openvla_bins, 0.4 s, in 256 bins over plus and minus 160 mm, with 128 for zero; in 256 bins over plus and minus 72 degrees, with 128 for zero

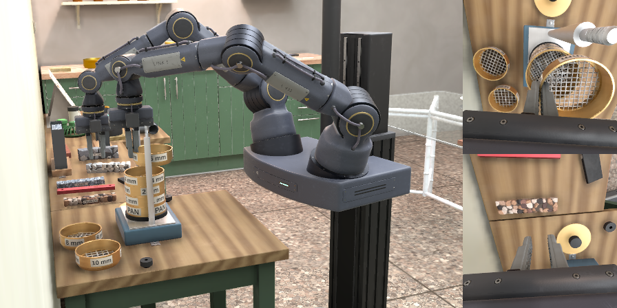R -408 1 1706, 2 97 25, 95 -10 30, 24. L -259 -3 1479, 3 97 25, 95 -10 29, 3. Base. Camera 589, -2 -97 -25

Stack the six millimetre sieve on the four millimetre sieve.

127 128 129 128 128 128 55 113 130 126 127 127 128 0 128 128 128
